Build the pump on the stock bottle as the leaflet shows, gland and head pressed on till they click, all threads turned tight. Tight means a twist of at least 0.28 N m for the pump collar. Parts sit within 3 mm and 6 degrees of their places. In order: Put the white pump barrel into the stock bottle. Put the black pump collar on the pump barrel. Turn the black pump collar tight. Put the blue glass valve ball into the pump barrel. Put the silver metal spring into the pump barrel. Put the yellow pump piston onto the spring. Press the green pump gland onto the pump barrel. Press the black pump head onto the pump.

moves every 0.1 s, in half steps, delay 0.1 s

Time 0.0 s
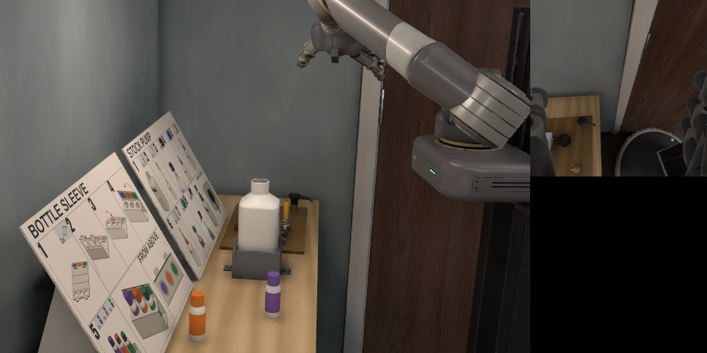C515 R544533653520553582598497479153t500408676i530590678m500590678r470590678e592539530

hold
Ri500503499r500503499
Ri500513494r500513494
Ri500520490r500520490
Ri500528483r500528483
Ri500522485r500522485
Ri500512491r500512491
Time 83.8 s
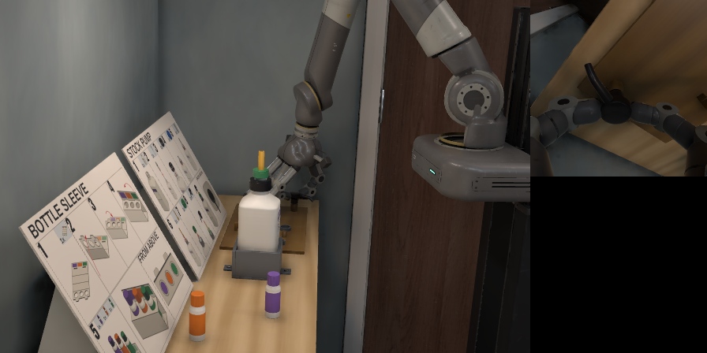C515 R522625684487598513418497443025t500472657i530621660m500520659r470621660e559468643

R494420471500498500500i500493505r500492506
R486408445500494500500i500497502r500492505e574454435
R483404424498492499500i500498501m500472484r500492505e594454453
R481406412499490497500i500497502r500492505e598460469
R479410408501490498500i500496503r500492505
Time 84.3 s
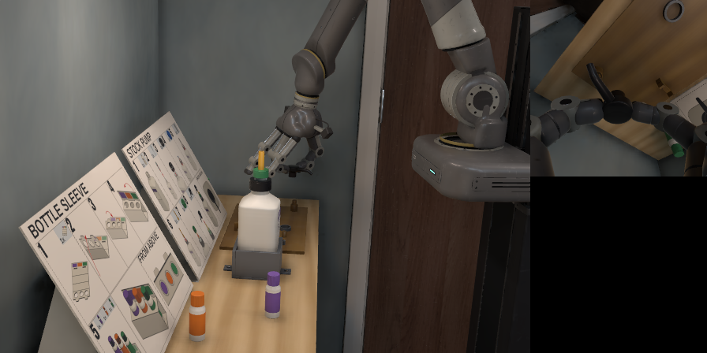C515 R519603672486598511421495439024t500474657i530609669m500521659r470608669e578457628

R475416402501490498500i500495503r500492505
R476420396499488497500i500499501r500494503
R475424393499488497500
R474428391500490500500i500500499
R474432389500490500500i500501499r500498501
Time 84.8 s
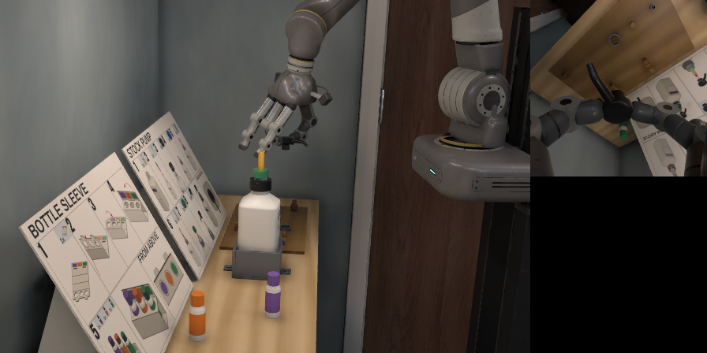C515 R512579645485598511427497431024t500474657i530606672m500521659r470598675e599451625

R473436386498488499500i500500499r500497501
R472440385498488499500i500496502
R471446383498488499500
R472456379498490499500i500493503
R471468381500490500500
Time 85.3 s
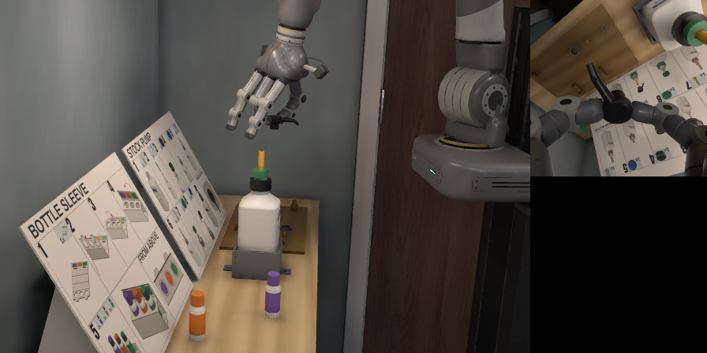C515 R505562614484598509435496424024t500474657i530602673m500521659r470595676e603450623

R475492393500492500500i500495502
R482516415498496499500
R490530451
R495536482
R499526497
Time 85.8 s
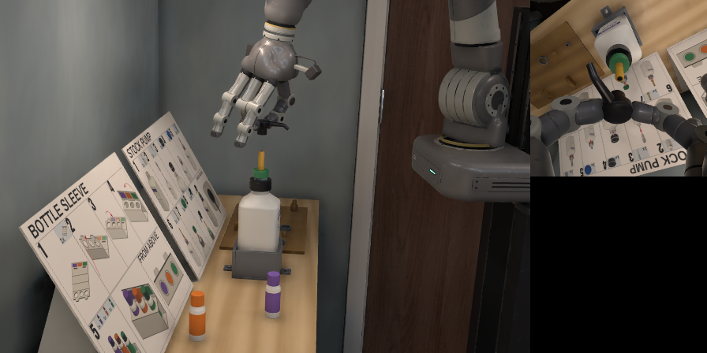C515 R499561589484598509439497421024t500474657i530596675m500521659r470595676e594452614

R500514500
R500508500
hold
R502502501
hold
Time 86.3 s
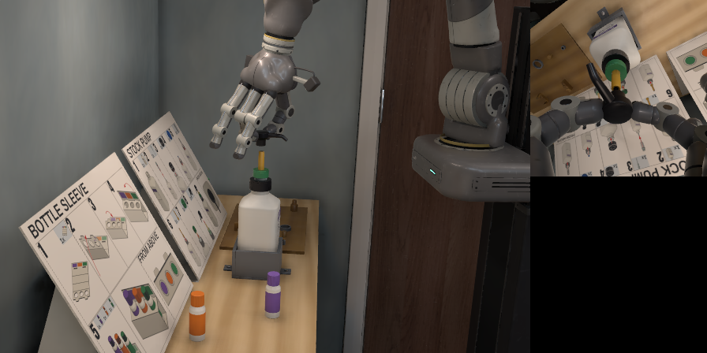C515 R498566588484598508439497421024t500474657i530596676m500521659r470595676e592453613

R500500500500498500500
hold
hold
R500504500
R502510501
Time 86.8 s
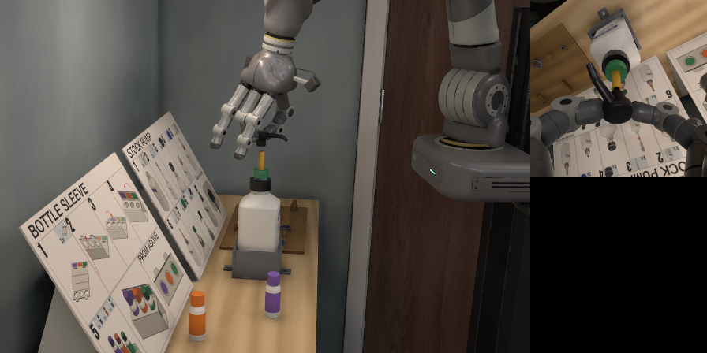C515 R499566588484598508440497420024t500474657i530596676m500521659r470595676e592453613

R502512501
R500512500
R500512500
R500512500
hold
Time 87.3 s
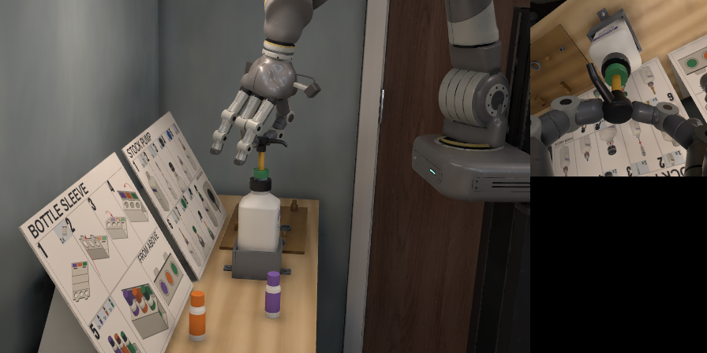C515 R499569588484598508440497420024t500474657i530596676m500521659r470595676e591453612

R502504501
hold
hold
R500508500
R500512500
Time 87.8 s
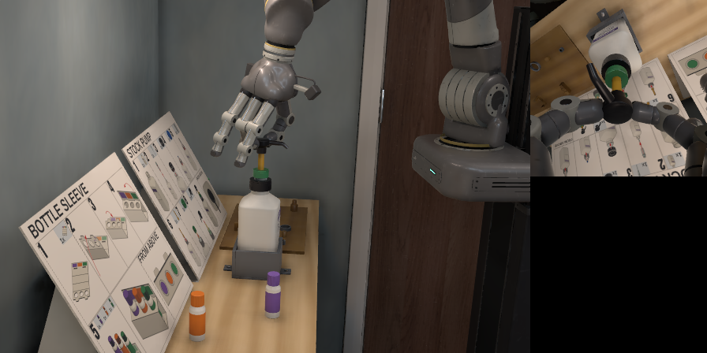C515 R499570588484598508440496420024t500474657i530596676m500521659r470595676e591453612

R500518500
R500520500
R500522500
R499522502
R499518502
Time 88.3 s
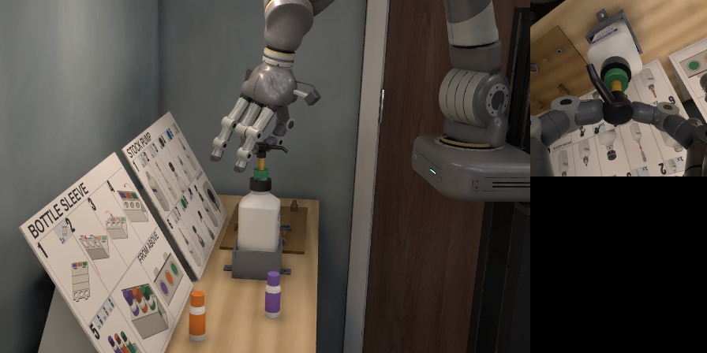C515 R499572588484598508440496420024t500474656i530596676m500521659r470595676e589453612

hold
hold
R500512500
R502504501
R502494501
R500482500
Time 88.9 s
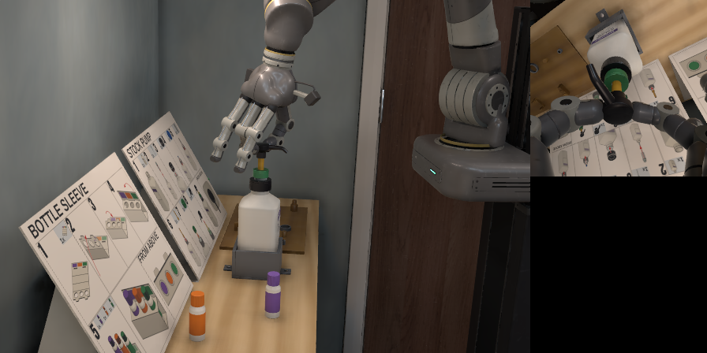C515 R499572588484598508440496420024t500474657i530596676m500521659r470595676e590453612

R498472499
R500472500
R499478502
R499486502
R500494500
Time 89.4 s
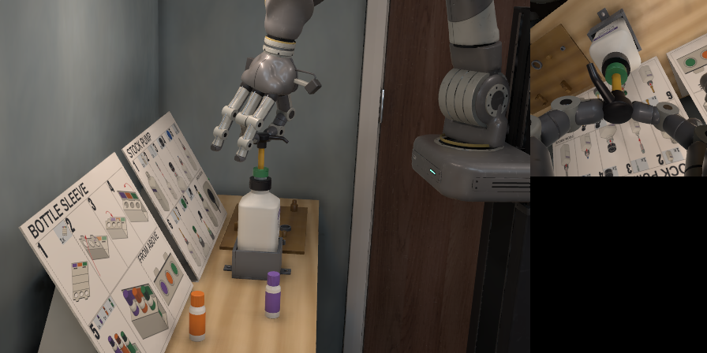C515 R499566588484598508440497420024t500474657i530596676m500521660r470595676e592453613

hold
hold
hold
R500512500
R500524500
R499528502
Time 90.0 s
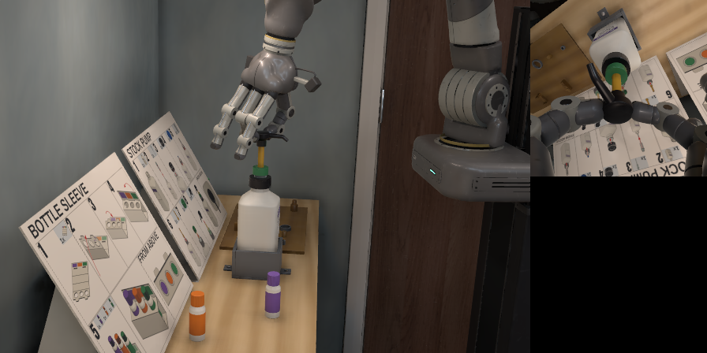C515 R499567588484598508440497420024t500474657i530596676m500521660r470595676e592453613

R501524503
R502514501
R500506500
hold
hold
